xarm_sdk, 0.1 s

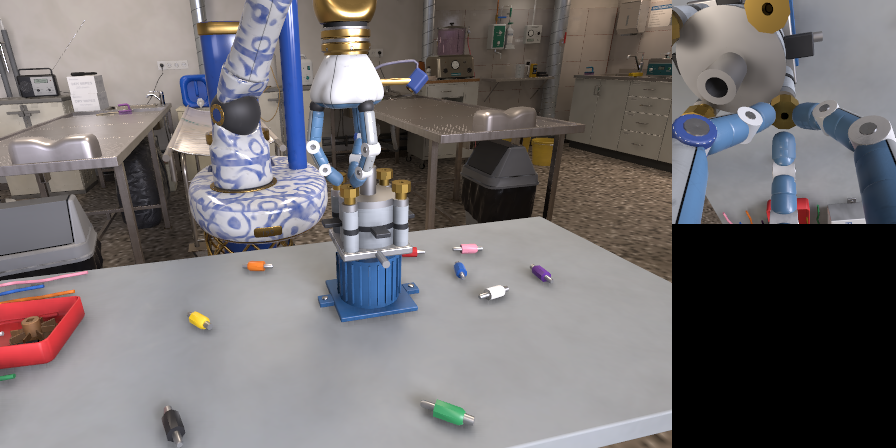R 549 134 1016, 0 0 -100, 78 -63 0, 16, tips 0 -16 147, 14 8 146, -14 8 147. Base. Camera 1085 -8 1160, -91 21 -36, 23 97 -3
arm.set_servo_cartesian([548.7, 134.5, 1016.4, 180.0, -0.1, 51.1])
arm.set_gripper_position(93)
arm.move_thumb(0.0, -15.9, 146.7)
arm.move_index(13.5, 8.1, 146.4)
arm.move_middle(-13.6, 7.7, 147.0)
base.move(0.0, 0.0, 0.0)

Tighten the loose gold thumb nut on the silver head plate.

arm.set_servo_cartesian([548.7, 134.5, 1016.4, 180.0, -0.1, 80.3])
arm.move_thumb(0.0, -15.0, 147.1)
arm.move_index(13.2, 8.4, 146.4)
arm.move_middle(-13.7, 7.8, 146.9)
base.move(0.1, 0.0, 0.0)
